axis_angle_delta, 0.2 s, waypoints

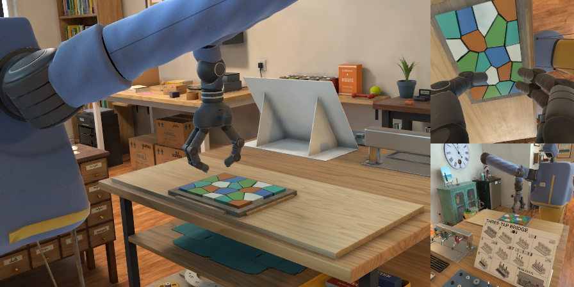R 540 -137 943, -2 1 -100, -99 16 2, 55, tips 0 -39 164, 15 38 166, -15 38 166. Camera -273 -1321 1341, 55 80 -23, 81 -58 -6

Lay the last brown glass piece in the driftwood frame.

position: 1.0 -1.3 3.8; rotation: -0.58 0.81 -0.06 0.3; gripper: 5.6; thumb: 0.0 -0.1 0.1; index: 0.0 0.0 0.0; middle: 0.0 0.1 0.0
